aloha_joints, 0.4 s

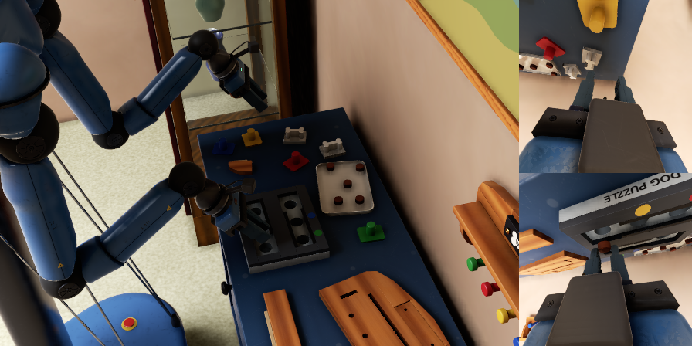R joints -13 -10 131 -13 -84 -162, 476 -176 73, 63 -8 -78, 14 99 0, 20. L joints 11 9 118 12 -94 163, 568 264 106, 57 -10 -82, 17 98 0, 37. Torso joints 614. Base. Camera 336 -1272 1198, 10 75 -65, 98 -20 -8
[0.194, 0.158, 2.068, 0.209, -1.644, 2.851, 0.39, -0.225, -0.178, 2.292, -0.225, -1.467, -2.827, 0.21, 0.614, 0.000, 0.000, 0.000]

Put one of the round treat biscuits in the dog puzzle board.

[0.194, 0.158, 2.067, 0.209, -1.644, 2.851, 0.39, -0.221, -0.185, 2.234, -0.226, -1.402, -2.814, 0.19, 0.614, 0.000, 0.000, 0.000]
